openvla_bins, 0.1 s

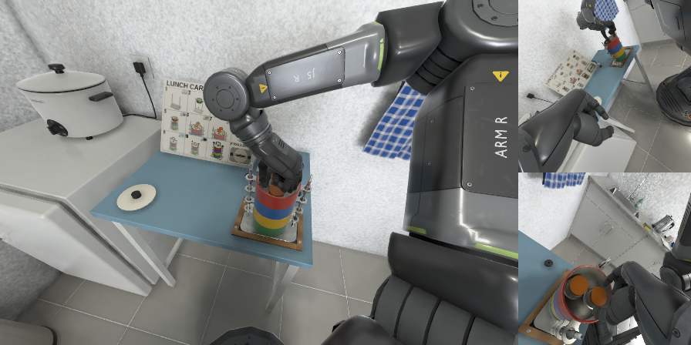R 44 30 404, -8 74 67, 97 20 -11, 28, tips 15 17 125, 15 76 125, 6 43 74, -10 40 64, -21 38 57. L -469 95 108, -7 74 67, -70 44 -56, 5, tips 15 -32 124, 15 -62 126, 6 -43 74, -10 -40 66, -22 -39 59. Base. Head -31 35. Camera 1281, 8 -74 -67

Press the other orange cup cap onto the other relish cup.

128 127 127 128 128 128 74 128 128 128 128 128 128 128 128 129 128 128 129 128 128 129 128 128 128 128 128 128 15 128 128 128 128 128 128 128 128 128 128 128 128 128 128 128 128 128 128 128 128
